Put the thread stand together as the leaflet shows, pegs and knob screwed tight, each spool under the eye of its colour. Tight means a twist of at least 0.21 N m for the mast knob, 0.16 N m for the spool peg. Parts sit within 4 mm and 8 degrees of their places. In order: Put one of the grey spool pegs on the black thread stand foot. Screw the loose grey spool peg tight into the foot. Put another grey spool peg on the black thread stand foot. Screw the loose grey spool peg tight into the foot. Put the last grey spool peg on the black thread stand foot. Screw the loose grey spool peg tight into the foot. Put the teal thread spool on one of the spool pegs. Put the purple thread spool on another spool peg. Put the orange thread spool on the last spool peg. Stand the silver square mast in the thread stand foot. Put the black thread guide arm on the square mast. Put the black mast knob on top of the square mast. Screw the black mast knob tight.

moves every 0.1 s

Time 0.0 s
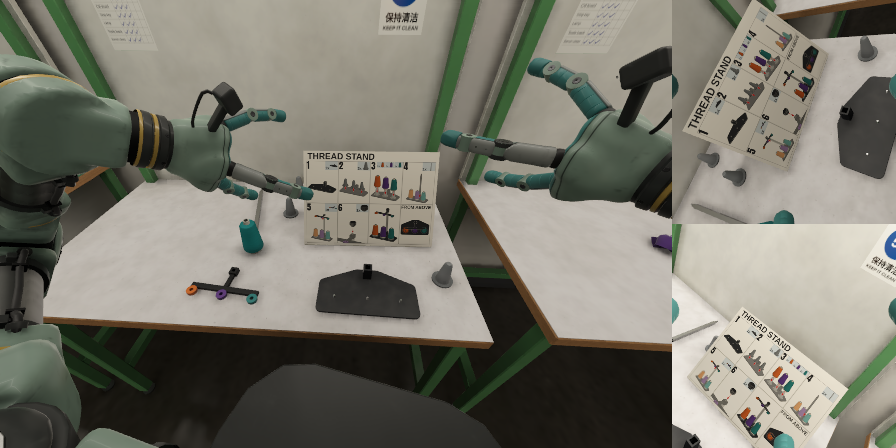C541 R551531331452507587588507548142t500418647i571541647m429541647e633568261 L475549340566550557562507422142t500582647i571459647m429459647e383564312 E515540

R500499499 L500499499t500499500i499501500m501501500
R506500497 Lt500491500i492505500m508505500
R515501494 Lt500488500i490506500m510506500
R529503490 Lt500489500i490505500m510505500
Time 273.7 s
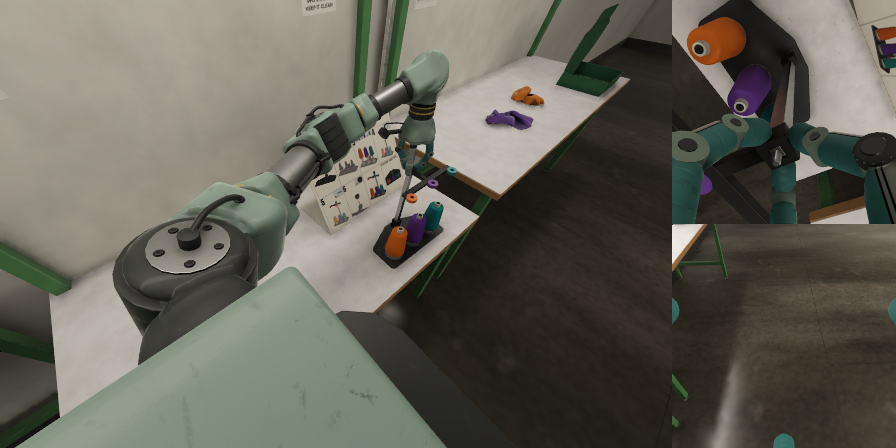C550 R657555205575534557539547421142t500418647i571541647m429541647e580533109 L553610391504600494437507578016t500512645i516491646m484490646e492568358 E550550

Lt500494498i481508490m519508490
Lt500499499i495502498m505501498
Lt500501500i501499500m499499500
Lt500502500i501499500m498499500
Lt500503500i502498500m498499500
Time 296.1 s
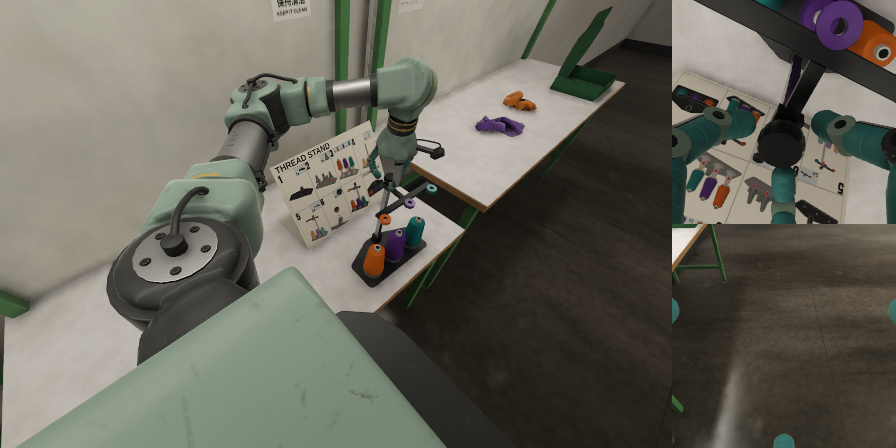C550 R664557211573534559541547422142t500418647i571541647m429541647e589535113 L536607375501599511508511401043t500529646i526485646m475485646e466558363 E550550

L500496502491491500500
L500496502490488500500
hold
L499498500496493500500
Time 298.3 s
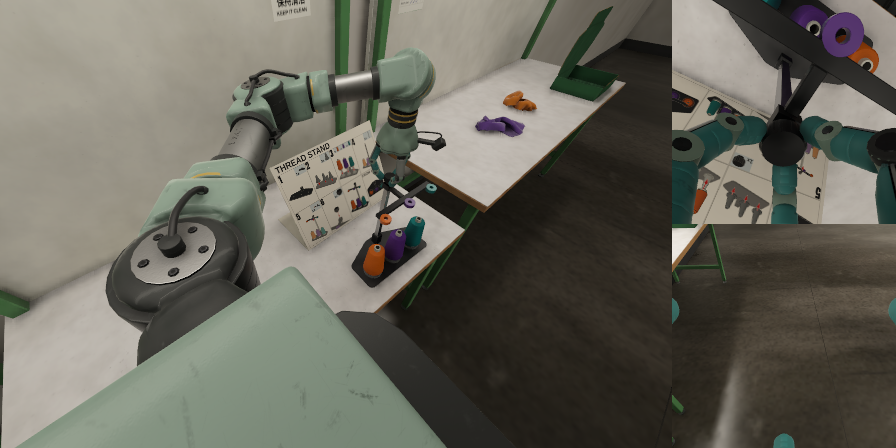C550 R664557211573534559541547422142t500418647i571541647m429541647e589535113 L536606375500600501515500401026t500521646i518488646m482490646e467556363 E550550

L498500500500555500500
L498500499500569501500i484511492
L499501500500574501500e507517499
L499501500500576501500i484513490m517508491
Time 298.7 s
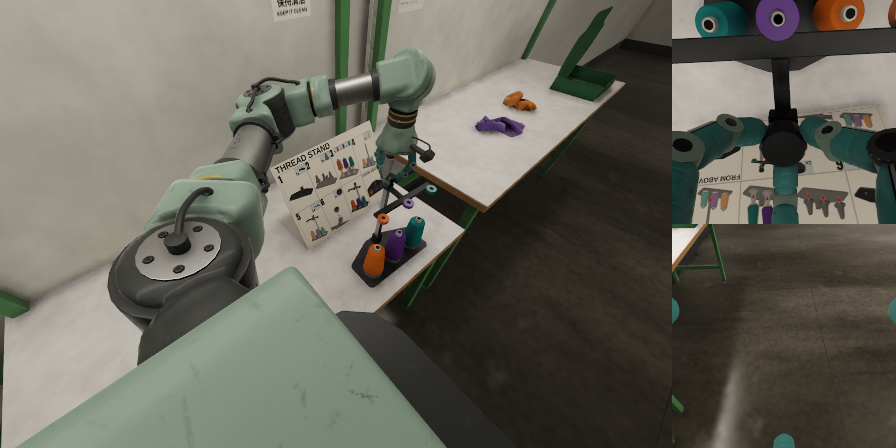C550 R664557211573534559541547422142t500418647i571541647m429541647e589535113 L536606375500600500448500414026t500521646i518488646m481491646e468560363 E550550

L499501500500577500500t500485493i481514489m519509490
L499501500500577500500t500483492i479515487m522510488e508520498
L499501500500577500500t500482491i478516486m523510487
L499501500500577500500
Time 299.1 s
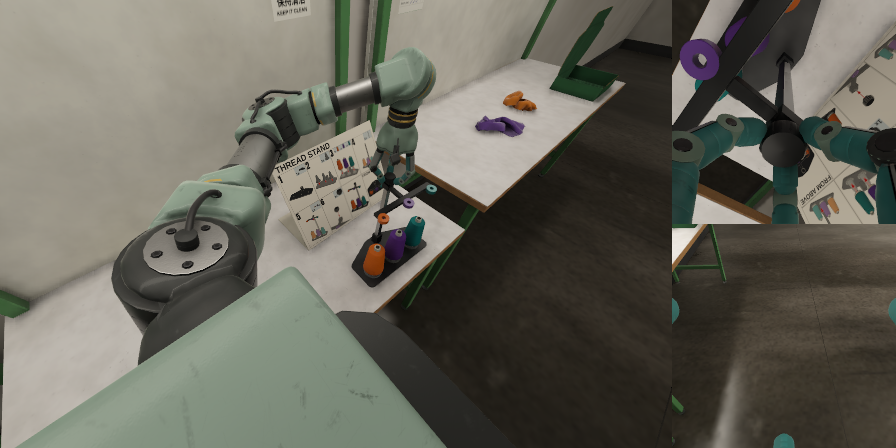C550 R664557211573534559541547422142t500418647i571541647m429541647e589535113 L536606375500600500402500479025t500520646i517488646m482491646e469565362 E550550

L499501500500577500500
L499501500500577500500e506508499
L499501499500577500500e503505499
L500501499501577500500e504501500
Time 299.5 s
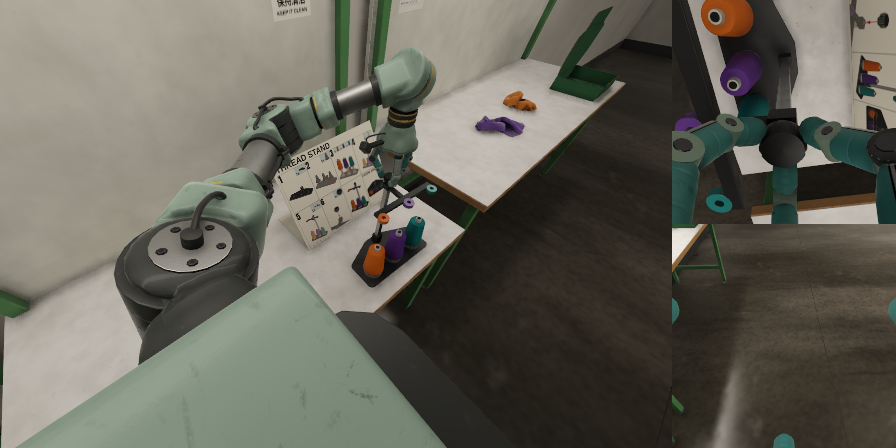C550 R664557211573534559541547422142t500418647i571541647m429541647e589535113 L536606375500600500418500557025t500520645i517488646m482490646e470568362 E550550

L500501499501577500500
L500501499501577500500e504501500
L499501499500577500500e502500500
L499501499500577500500
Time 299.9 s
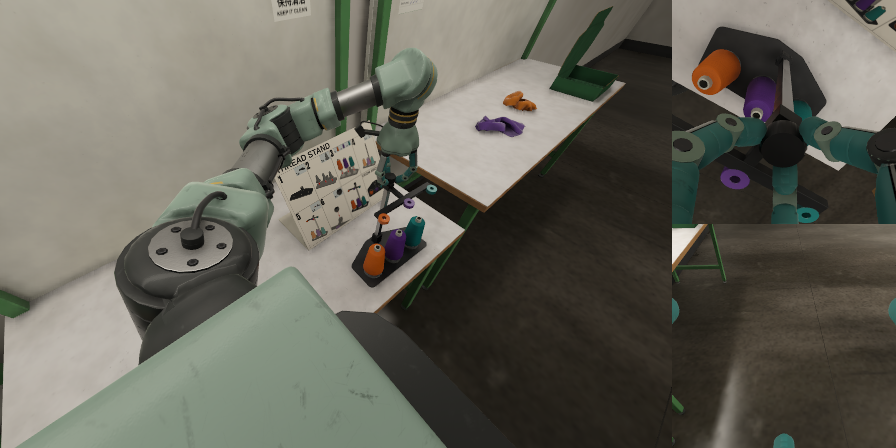C550 R664557211573534559541547422142t500418647i571541647m429541647e589535113 L537606375500600500485500599025t500520645i517488646m482490646e471569362 E550550

L499501499500577500500i479517486m523510487e501504499
L499501499500577500500e501504499
L499501499500577500500e502501500
L499501499500577500500e501499500
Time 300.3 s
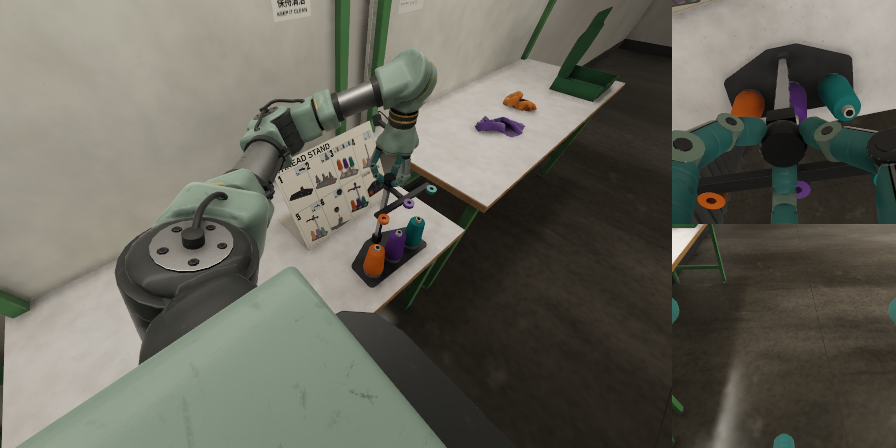C550 R664557211573534559541547422142t500418647i571541647m429541647e589535113 L537606375500600500562500579025t500520645i518488646m482490646e471569362 E550550

L499501499500577500500e501500500
L498501499500577500500e502501500
L498501499500577500500e502502500
L498501499500577500500
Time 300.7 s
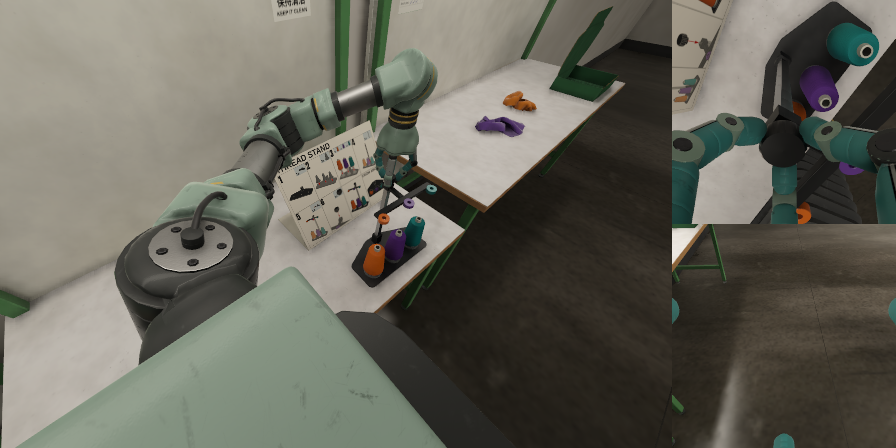C550 R664557211573534559541547422142t500418647i571541647m429541647e589535113 L536606375500600500600500509025t500520646i518488646m482490645e471569362 E550550

L498501499500565500500t499482492m522509488
L499501499500544500500
hold
hold
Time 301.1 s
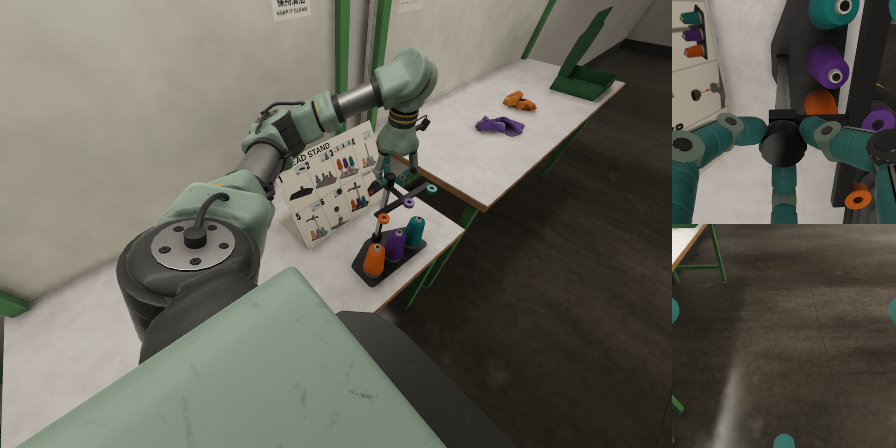C550 R664557211573534559541547422142t500418647i571541647m429541647e589535113 L536606375500600501593500462025t500520646i518488646m482490646e471571361 E550550

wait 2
L498501500
hold
Lt500491496i488509494m512505495
L498500500t500499500i499500500m501500500
L499499500500497500500t500501500i501499500m499499500
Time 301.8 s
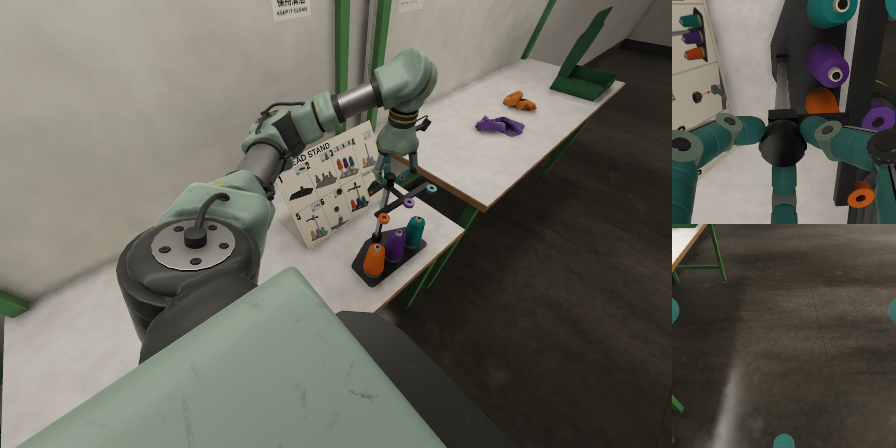C550 R664557211573534559541547422142t500418647i571541647m429541647e589535113 L536606375500600500592500461028t500521646i519487646m481489646e471571361 E550550

L499499500500495500500t500503500i502499500m498499500
L499499500500487500500t500504500i503499500m497498500
L498498500500476500500t500505500i504498500m496497500
L498498500500461500500t500504500i504499500m496498500
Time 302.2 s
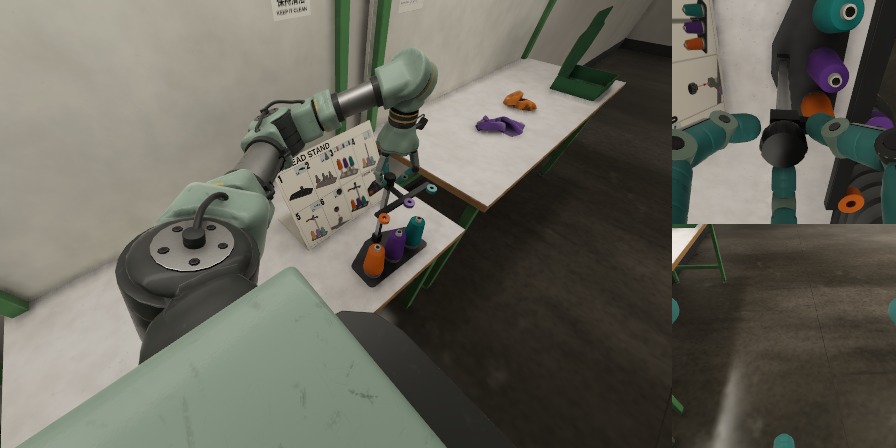C550 R664557211573534559541547422142t500418647i571541647m429541647e589535113 L536606375500600500597500475037t500526646i523486646m478487646e471570361 E550550

L498498500500445500500t500503500m497498500
L499498499500433499500
L499498500500426499500
L499498500500424499500
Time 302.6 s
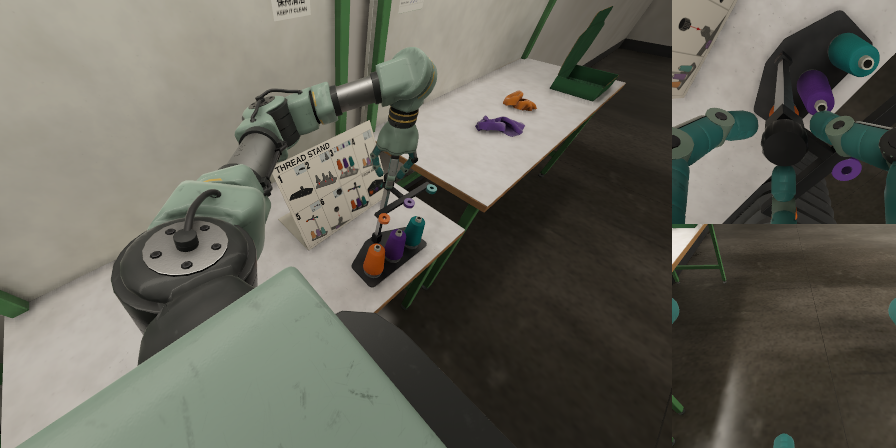C550 R664557211573534559541547422142t500418647i571541647m429541647e589535113 L536606375500600500591500542041t500528646i524486646m475486646e469565362 E550550

L499499500500423500500
L499499500500423500500
L499499499500422500500
L499499499500422500500
